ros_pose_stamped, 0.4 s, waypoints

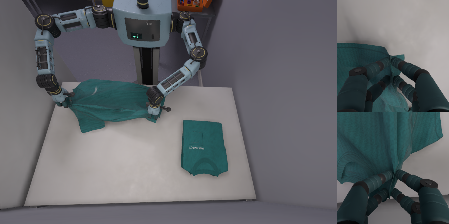R 475 -459 118, 4 0 -100, 100 -4 4, 1, tips 18 -7 131, 19 11 131, -19 2 130, -19 -15 130. L 554 76 148, 4 -1 -100, 97 -25 4, 0, tips 19 4 132, 19 -11 132, -19 -9 133, -19 7 132. Base. Camera 963 75 1056, -43 9 -90, 1 100 9
right_pose: {position: {x: 0.4755, y: -0.4593, z: 0.1184}, orientation: {x: 0.722, y: 0.692, z: 0.014, w: 0.012}}
right_gripper: {position: 0.0011}
right_thumb: {thumb_x: 0.0184, thumb_y: -0.0065, thumb_z: 0.1307}
right_index: {index_x: 0.0186, index_y: 0.0107, index_z: 0.1310}
right_middle: {middle_x: -0.0186, middle_y: 0.0020, middle_z: 0.1303}
right_ring: {ring_x: -0.0186, ring_y: -0.0150, ring_z: 0.1297}
left_pose: {position: {x: 0.5535, y: 0.0763, z: 0.1483}, orientation: {x: 0.792, y: 0.611, z: 0.013, w: 0.014}}
left_gripper: {position: 0.0000}
left_thumb: {thumb_x: 0.0187, thumb_y: 0.0043, thumb_z: 0.1321}
left_index: {index_x: 0.0186, index_y: -0.0108, index_z: 0.1321}
left_middle: {middle_x: -0.0186, middle_y: -0.0089, middle_z: 0.1325}
left_ring: {ring_x: -0.0186, ring_y: 0.0072, ring_z: 0.1322}
base: {forward: 0.0000, left: 0.0000, turn_left: 0.000}

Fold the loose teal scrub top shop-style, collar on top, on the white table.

right_pose: {position: {x: 0.4935, y: -0.4591, z: 0.1865}, orientation: {x: 0.708, y: 0.705, z: 0.029, w: 0.028}}
right_gripper: {position: 0.0000}
right_thumb: {thumb_x: 0.0185, thumb_y: 0.0215, thumb_z: 0.1124}
right_index: {index_x: 0.0186, index_y: -0.0292, index_z: 0.1010}
right_middle: {middle_x: -0.0186, middle_y: -0.0329, middle_z: 0.0994}
right_ring: {ring_x: -0.0186, ring_y: 0.0213, ring_z: 0.1054}
left_pose: {position: {x: 0.5309, y: 0.1124, z: 0.2324}, orientation: {x: 0.751, y: 0.660, z: 0.024, w: 0.026}}
left_thumb: {thumb_x: 0.0188, thumb_y: -0.0264, thumb_z: 0.1103}
left_index: {index_x: 0.0186, index_y: 0.0329, index_z: 0.0983}
left_middle: {middle_x: -0.0186, middle_y: 0.0345, middle_z: 0.0978}
left_ring: {ring_x: -0.0186, ring_y: -0.0333, ring_z: 0.0984}
